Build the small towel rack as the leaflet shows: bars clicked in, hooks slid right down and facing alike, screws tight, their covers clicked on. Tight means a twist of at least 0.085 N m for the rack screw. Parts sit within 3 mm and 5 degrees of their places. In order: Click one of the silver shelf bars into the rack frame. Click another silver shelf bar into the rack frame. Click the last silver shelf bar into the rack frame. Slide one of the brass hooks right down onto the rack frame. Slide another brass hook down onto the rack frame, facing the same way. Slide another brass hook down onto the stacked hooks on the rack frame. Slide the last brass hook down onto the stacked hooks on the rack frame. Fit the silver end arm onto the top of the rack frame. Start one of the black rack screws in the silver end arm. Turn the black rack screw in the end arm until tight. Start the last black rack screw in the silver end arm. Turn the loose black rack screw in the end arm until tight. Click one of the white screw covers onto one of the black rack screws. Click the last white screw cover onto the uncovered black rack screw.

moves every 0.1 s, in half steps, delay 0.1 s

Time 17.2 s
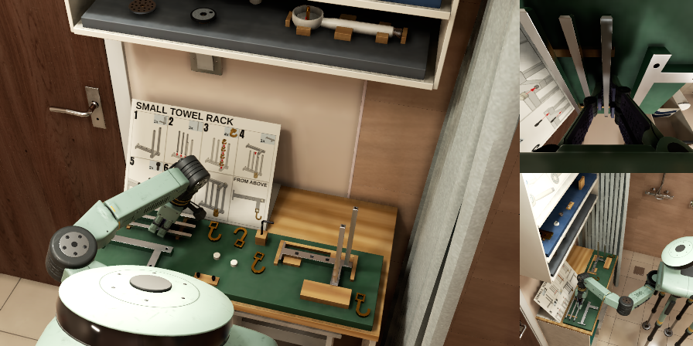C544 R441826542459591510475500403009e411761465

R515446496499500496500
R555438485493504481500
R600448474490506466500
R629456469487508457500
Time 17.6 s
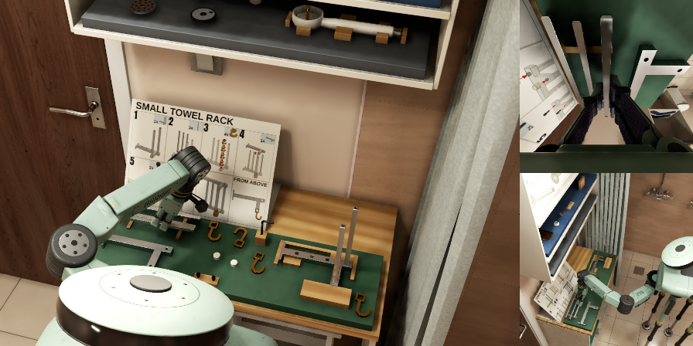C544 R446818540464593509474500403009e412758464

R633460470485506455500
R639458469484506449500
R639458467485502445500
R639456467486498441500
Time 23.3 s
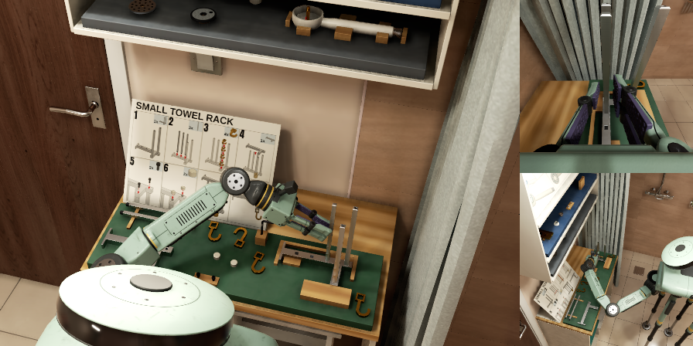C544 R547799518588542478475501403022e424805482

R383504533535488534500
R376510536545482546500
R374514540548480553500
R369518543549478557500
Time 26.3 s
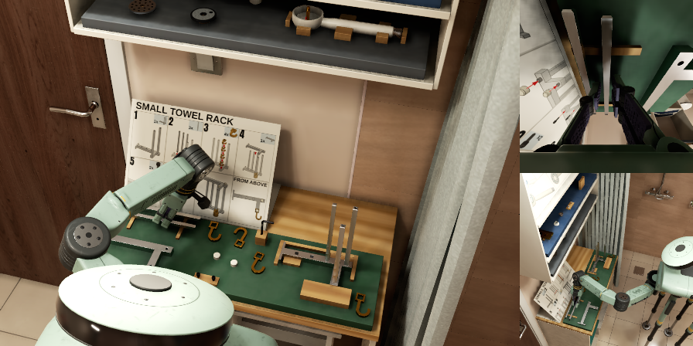C544 R444825550459590510475500403018e417760470

hold
R500500500500500500482
hold
hold
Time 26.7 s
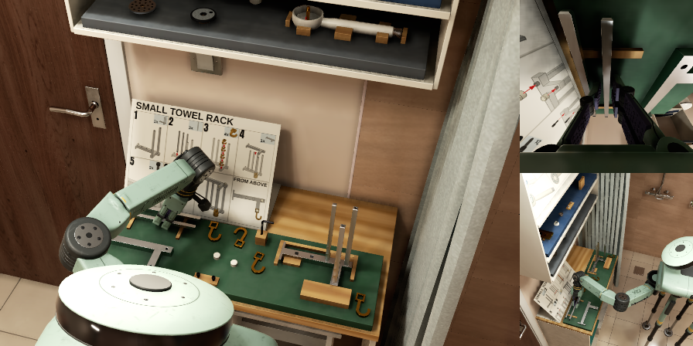C544 R444826550459590510475500403015e417761470

hold
hold
hold
hold
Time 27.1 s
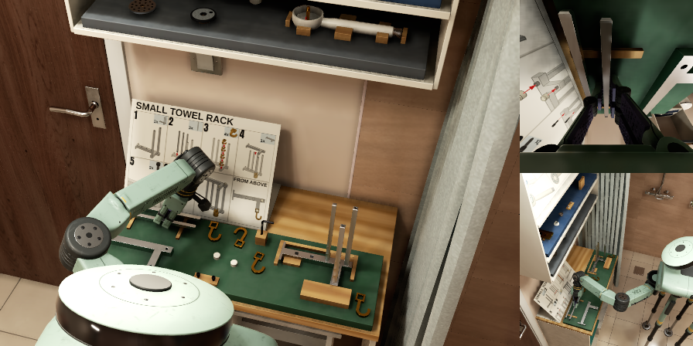C544 R444826550459590510475500403009e417761470

hold
hold
hold
R500474498500500498500
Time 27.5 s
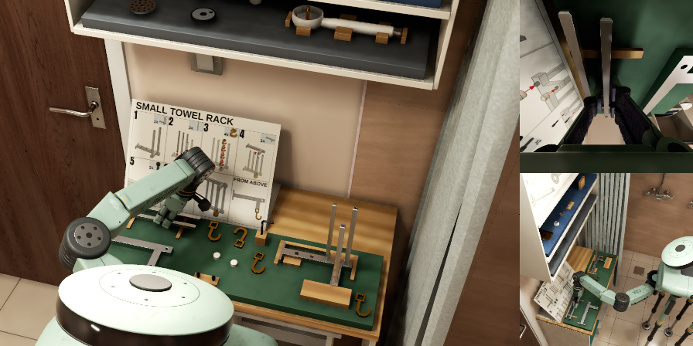C544 R444826550459590510475500403009e417761470

R509448495499500496500
R545438483497500481500
R586448470491500466500
R610452460487500455500
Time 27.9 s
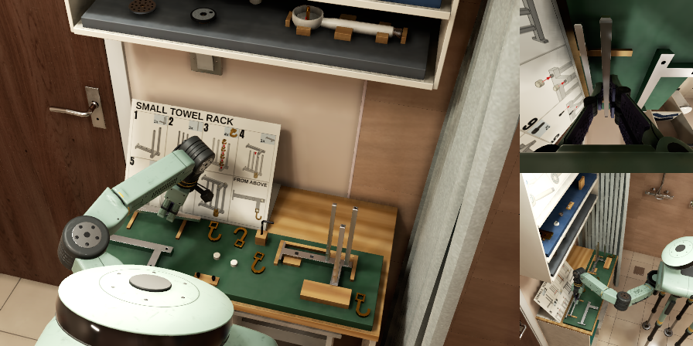C544 R450817547467594509475501403009e417758469

R617452457486498451500
R619454457487498447500
R625452456485496443500
R625454458482494440500
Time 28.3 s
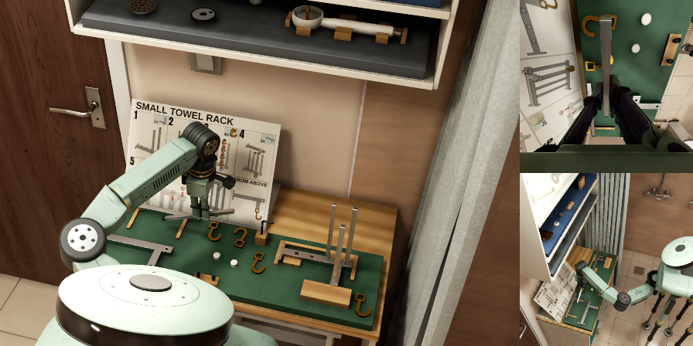C544 R474807539501600501476501403009e417759469

R625456458480494438500
R627458458480494436500
R627458458481494434500
R626464462481498432500
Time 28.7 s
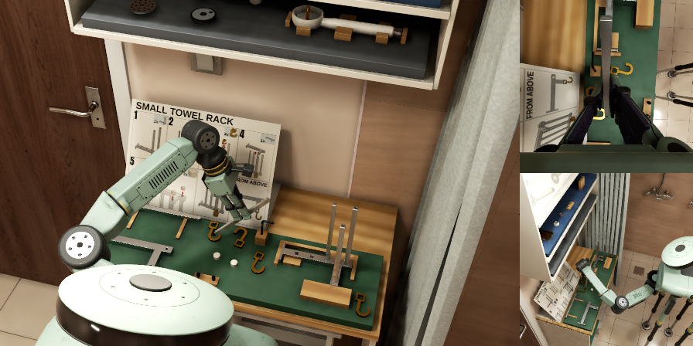C544 R500797530544589489480498402009e416768472

R623472466483502430500
R625480470488504429500
R618486475491506434500
R593502479494504452500
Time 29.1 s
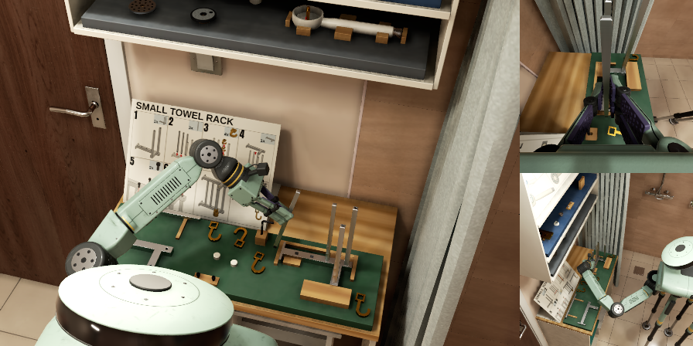C544 R526792523580557480477498403009e416787477

R559514486498502475500
R532514493500500490500
R512508498
hold
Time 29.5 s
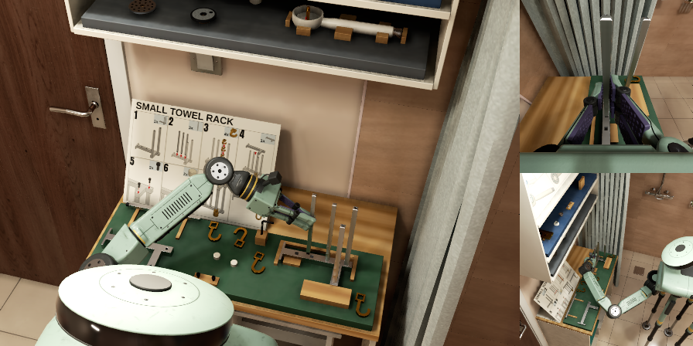C544 R537794521588543478475500403009e420801479

R500502500
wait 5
R502500500
R506502499
R511504498
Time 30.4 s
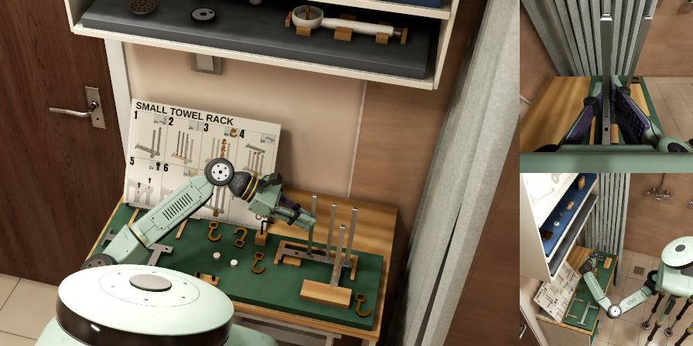C544 R537794521588543478475500403009e420801479

R511506498
R507508497
R502510498
R500512500e496502497
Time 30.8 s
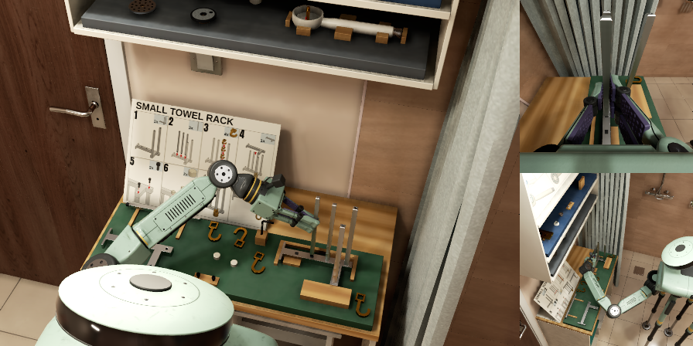C544 R539796521588543478476500403009e420802480

R500512500e496500497
R500510500
R500510500
R500512500
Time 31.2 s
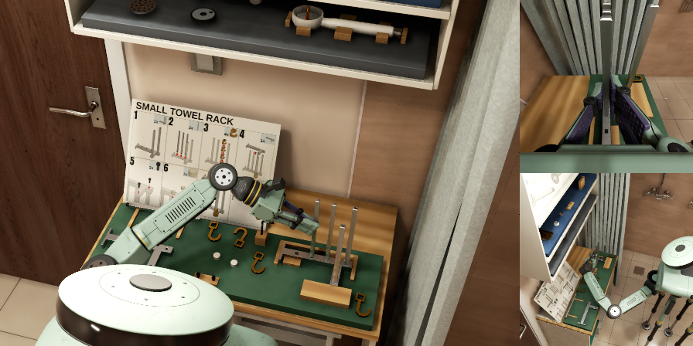C544 R539798521588543478475500403009e420802480

R500514500
R502520500
R502524500
R502524500
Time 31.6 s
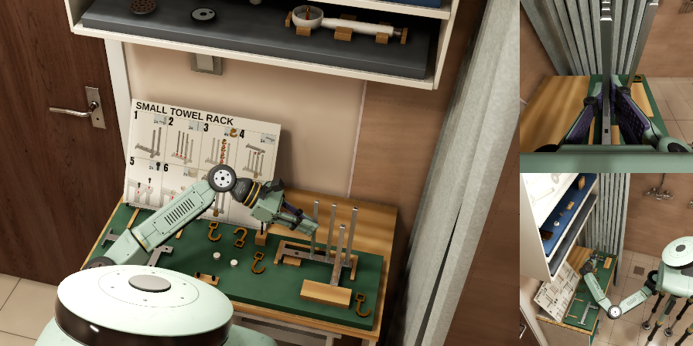C544 R539798520588542478476501403009e420804479

R502502502500500500500
R502502500499500504500
hold
R500502500
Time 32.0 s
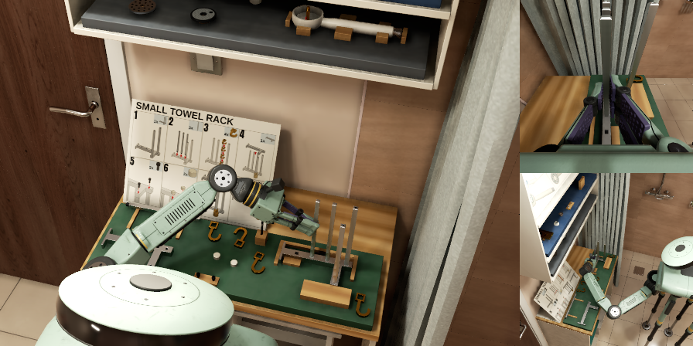C544 R539798521588542478476500403009e420804479

hold
R500502500500500502500
R500502500500500502513
hold
hold
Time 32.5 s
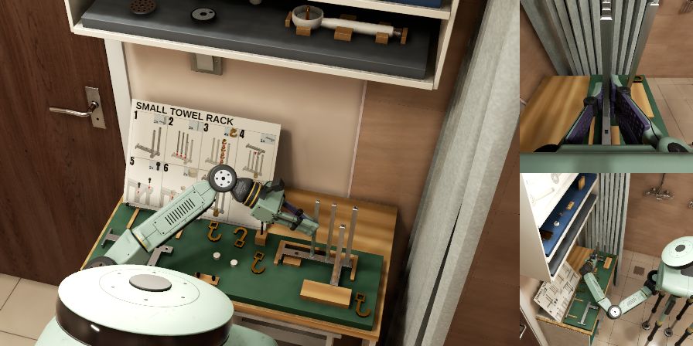C544 R539798521588542478476500403010e420804479

hold
hold
hold
R466494509
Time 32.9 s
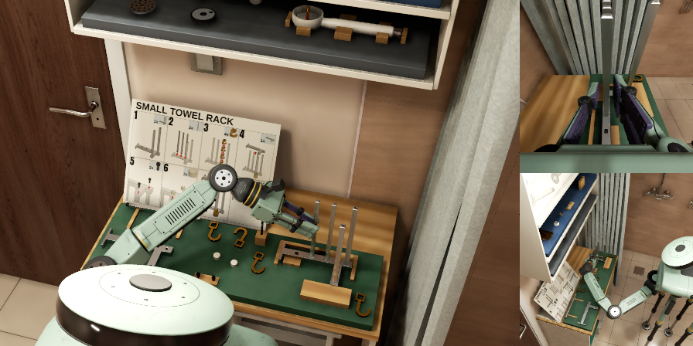C544 R539799521588542478476500403022e420803479

R432488519503500505496
R405492533515496517500
R400502540532492530500
R395510545542488541500
